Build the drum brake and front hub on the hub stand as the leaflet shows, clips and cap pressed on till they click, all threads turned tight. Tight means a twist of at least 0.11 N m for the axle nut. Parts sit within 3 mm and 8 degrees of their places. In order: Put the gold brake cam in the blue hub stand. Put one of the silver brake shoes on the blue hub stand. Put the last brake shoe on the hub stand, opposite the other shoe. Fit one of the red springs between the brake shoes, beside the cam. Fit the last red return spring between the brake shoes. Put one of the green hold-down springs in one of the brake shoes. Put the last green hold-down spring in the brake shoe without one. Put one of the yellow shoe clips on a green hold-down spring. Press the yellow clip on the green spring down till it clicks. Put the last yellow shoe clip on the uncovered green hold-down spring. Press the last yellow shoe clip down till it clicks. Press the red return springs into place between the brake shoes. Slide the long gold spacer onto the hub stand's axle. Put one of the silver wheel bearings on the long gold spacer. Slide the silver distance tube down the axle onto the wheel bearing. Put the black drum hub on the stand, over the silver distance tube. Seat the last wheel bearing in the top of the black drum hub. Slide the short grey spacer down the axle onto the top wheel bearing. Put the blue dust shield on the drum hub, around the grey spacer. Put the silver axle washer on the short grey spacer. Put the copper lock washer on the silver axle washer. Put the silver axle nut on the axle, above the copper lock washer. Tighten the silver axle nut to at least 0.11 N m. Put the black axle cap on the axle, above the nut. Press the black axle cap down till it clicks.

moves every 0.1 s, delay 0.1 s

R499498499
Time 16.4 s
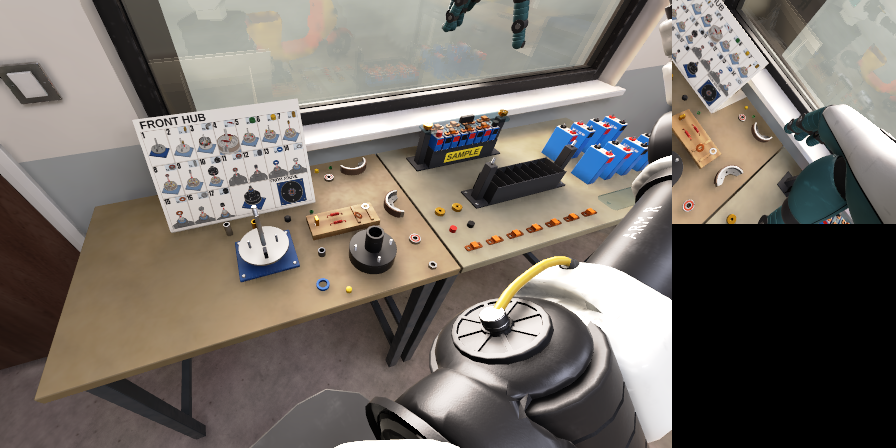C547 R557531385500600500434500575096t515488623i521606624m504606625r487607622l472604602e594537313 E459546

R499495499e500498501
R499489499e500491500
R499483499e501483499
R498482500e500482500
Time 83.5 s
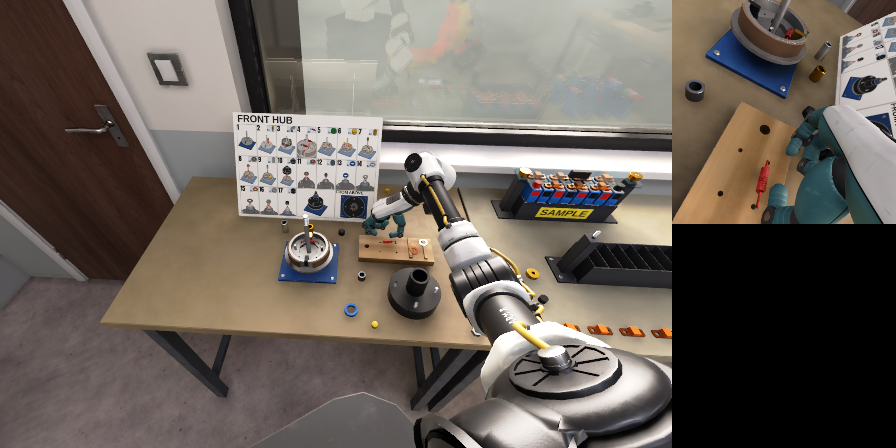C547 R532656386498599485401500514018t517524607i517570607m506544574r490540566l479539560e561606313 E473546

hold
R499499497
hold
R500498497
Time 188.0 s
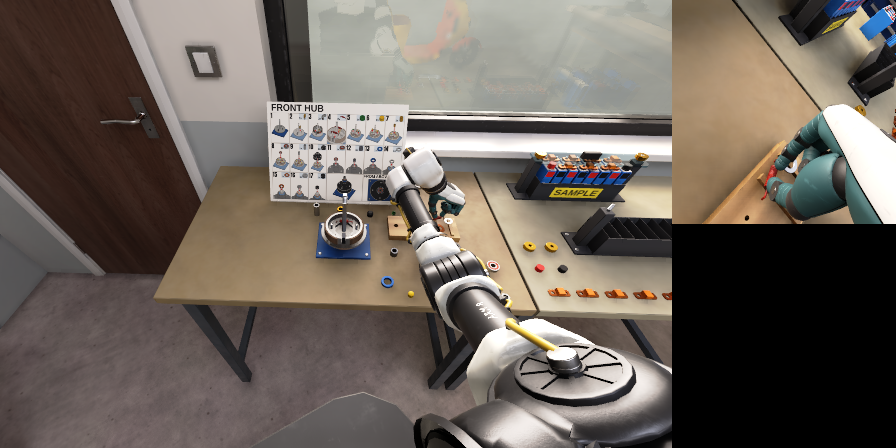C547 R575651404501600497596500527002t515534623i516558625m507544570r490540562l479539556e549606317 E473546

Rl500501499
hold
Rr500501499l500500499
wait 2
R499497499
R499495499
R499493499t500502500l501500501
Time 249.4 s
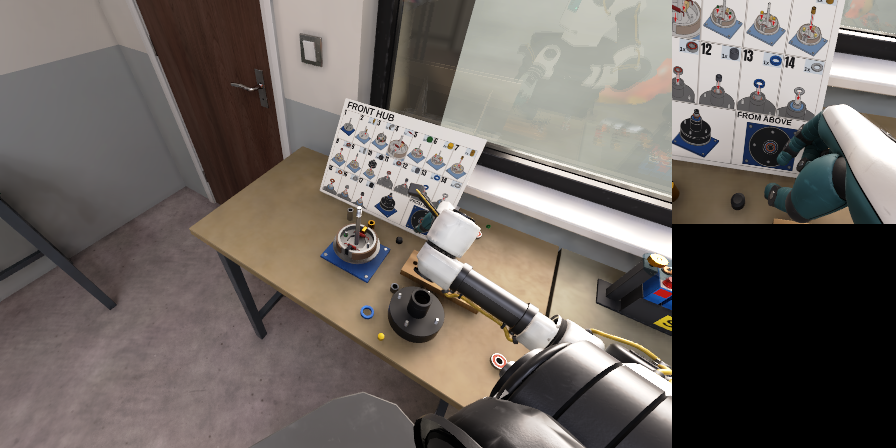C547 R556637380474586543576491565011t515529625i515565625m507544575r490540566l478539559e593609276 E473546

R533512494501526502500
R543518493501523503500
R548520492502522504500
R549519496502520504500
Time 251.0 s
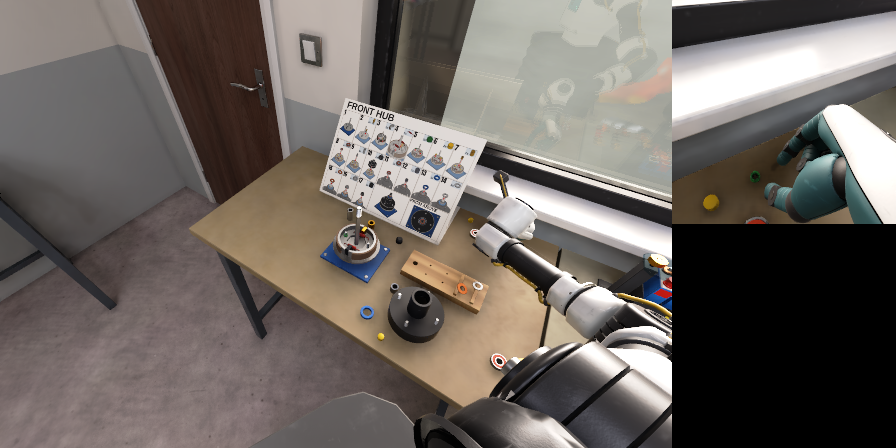C547 R615653394491587549599502515011t515529625i515565625m507544575r490540566l478539559e599597286 E473546

R499500503
R498504509
R496506514
R495508514
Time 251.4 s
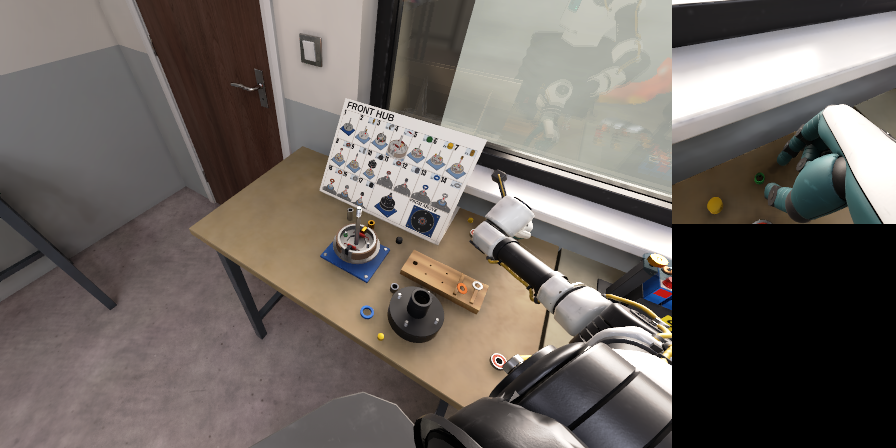C547 R615655398491587549599502515011t515529625i515565625m507544575r490540566l478539559e593602289 E473546

R496508511
R498508505
R499506501
hold
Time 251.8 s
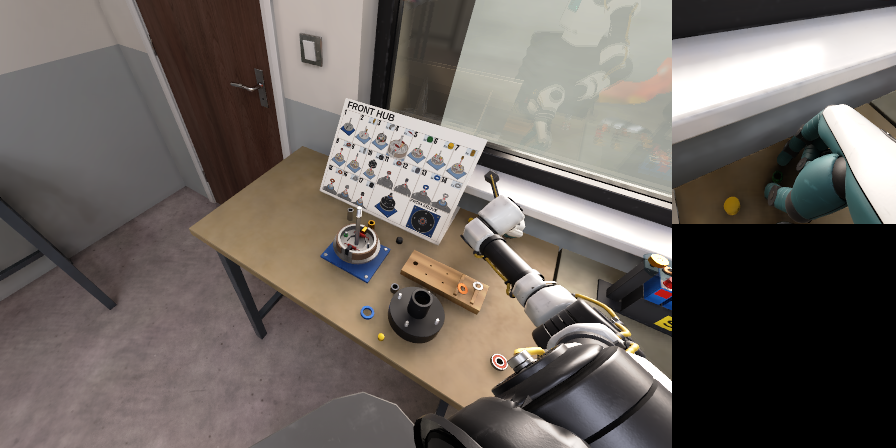C547 R614659400491587549599502515011t515529625i515565625m507544575r490540566l478539559e588606292 E473546

R499499498
Rt500506500i500496500
hold
Rt500506500i501495500
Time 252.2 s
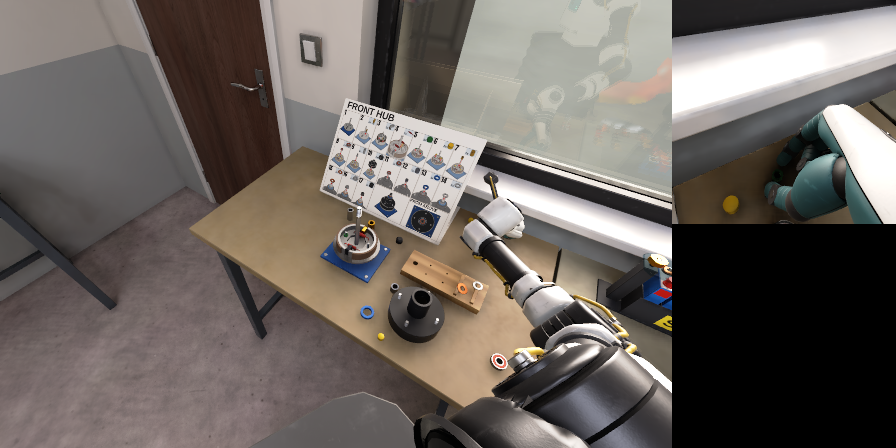C547 R614659401491587549599502515006t515532625i515562625m507544575r490540566l478539559e587606292 E473546

Rt500506500i501495500
Rt499505500i500495500
Rt499502499i500498500
Rt500505498i501495498m500500499r500501499
Rt500506498i501495498m500500497r500500497l501501498
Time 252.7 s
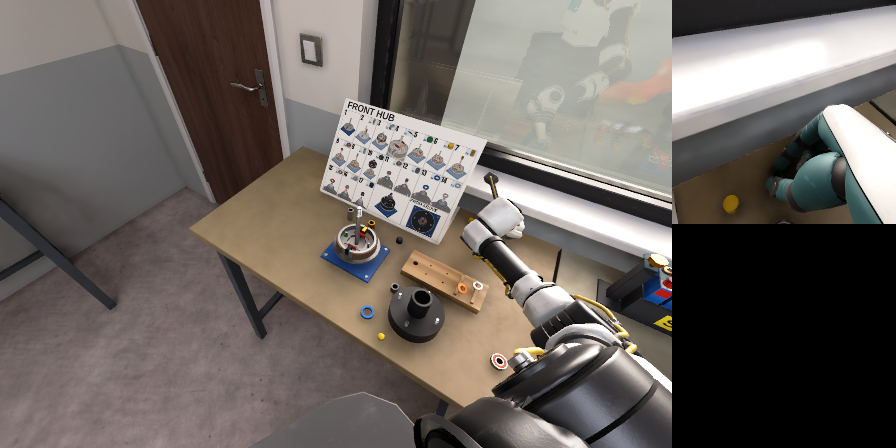C547 R614659401491587549599502515001t516535625i516559626m507544575r490540566l478539559e587606292 E473546

Rt500508498i501494498
Rm500500497r500500497l501500497
Rm500500497r500500497l500500498
Rt499506498m500500497l500500498
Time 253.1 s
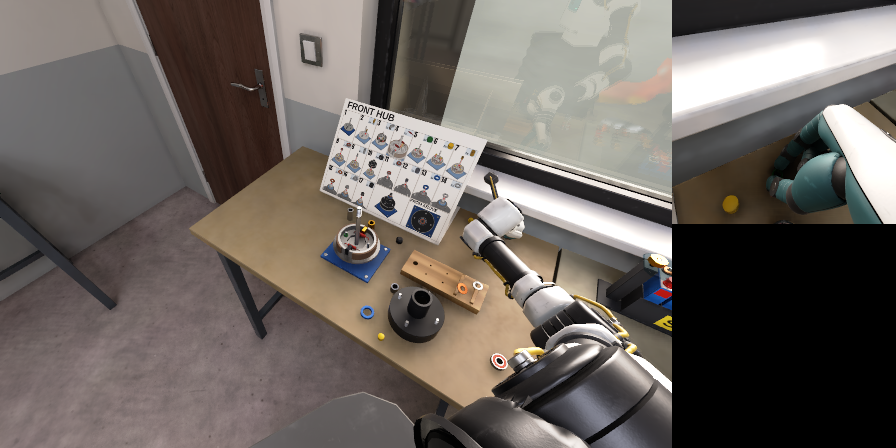C547 R614659401491587549599502515000t516536625i516558625m507544572r490540563l479540557e587606292 E473546

Rm500500497r500501498l500501498
R499498499
R496490498i500495499r500501499
R491479495
R480468490t501505499
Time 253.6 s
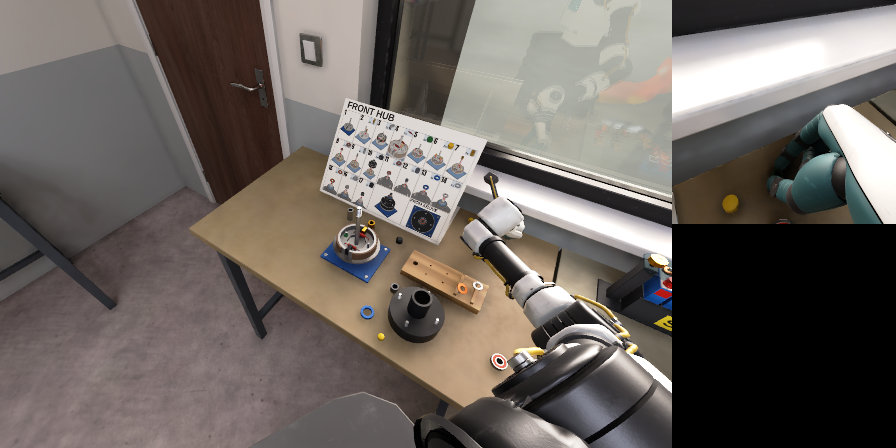C547 R613657400491587549599502515000t515539624i516556625m507544568r490541560l479540554e590605291 E473546

R469463484500501500500t500501500
R462461482t500499501i500499501m499500507r500499506l500499505
R458461482t500501501i500498501
R456462484500498500500t500502501i501496500m500500505
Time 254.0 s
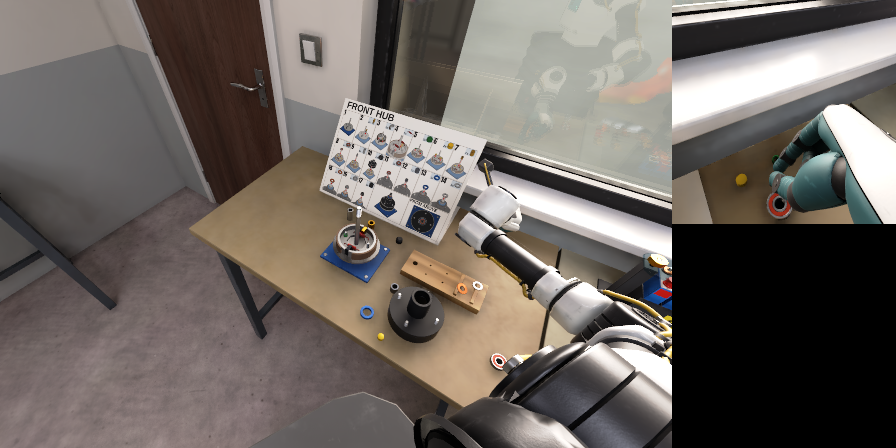C547 R601643394492586550599501514000t515540624i516554626m506543571r490540564l479540557e599596287 E473546

R455463487499497500500t500501500i500498499
R460470490t500506498i501493498m500500498r500501498l501500499
R477483495t501505498m500500497r500500497l501500498
R492494499500499500500m500500497r500500497l500500497
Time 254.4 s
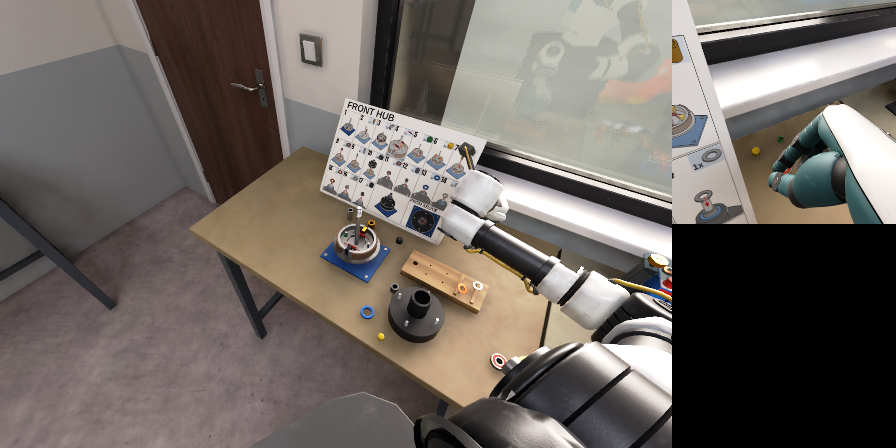C547 R584630389491587549599501516000t515541624i516552626m506544573r490540565l479539559e599595289 E473546

R499499501m500500497r500500497
Rt500505499m500500497l500501498
Rr500501498
hold
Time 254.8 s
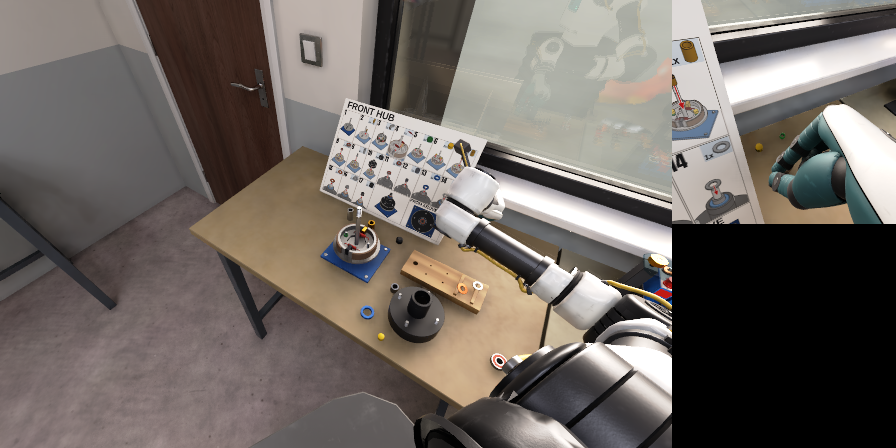C547 R584630389491587549599501517000t515540625i517551626m506544569r490540562l479540556e599595288 E473546

R505500501501501500500
R515503503503503500500
R525511506505504501500i501495498
R532519508506505501500t501504498
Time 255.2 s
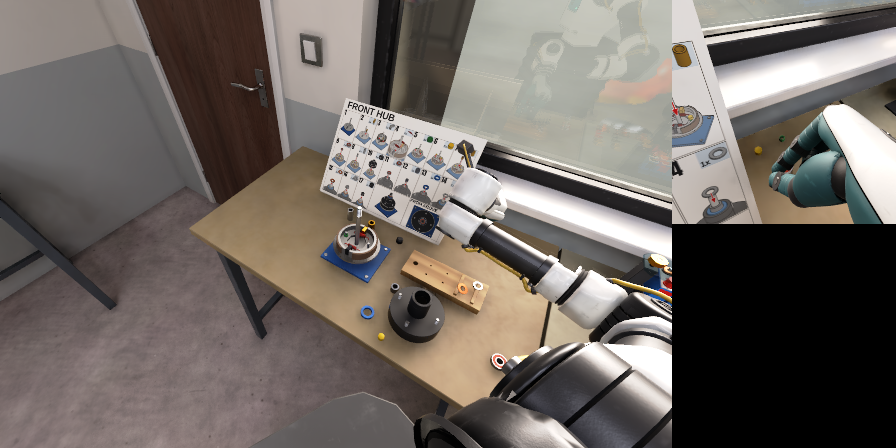C547 R587630390491586551599501515000t515541625i517552626m506544569r490541561l479540555e601593288 E473546

R535526508506506501500i501496499
R534530507507506500500
R532532507507506500500
R531532507506505500500
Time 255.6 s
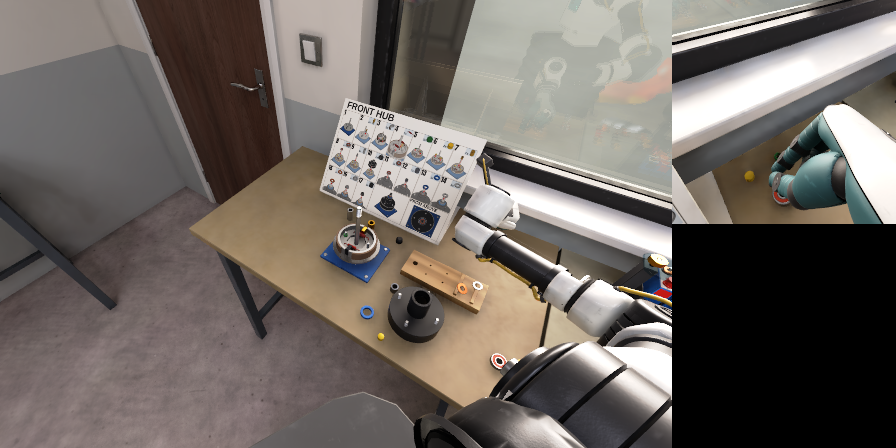C547 R601641394494581559600502507000t515541624i517552626m506544569r490541561l479540555e600596286 E473546

R526527506506505500500
R520520504505504500500
R511510502
R504503501
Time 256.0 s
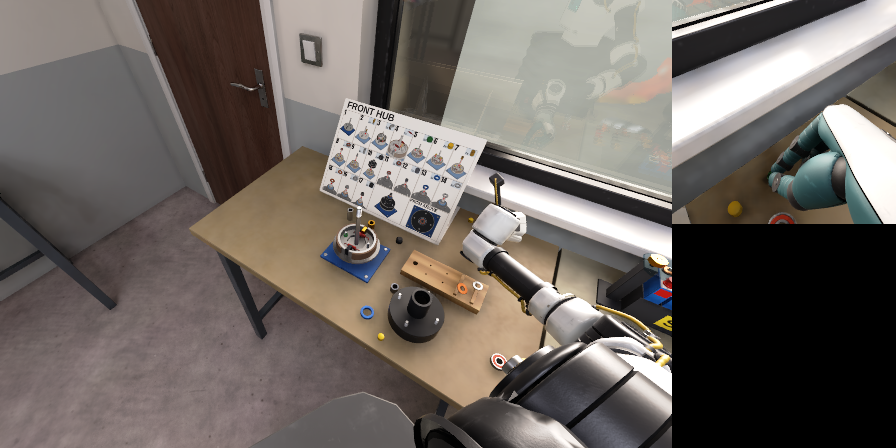C547 R614653397498576565600502500000t515540624i517551626m506544569r490541561l479540555e593605285 E473546

hold
Ri501497499
hold
Rt500504498
Ri500499499
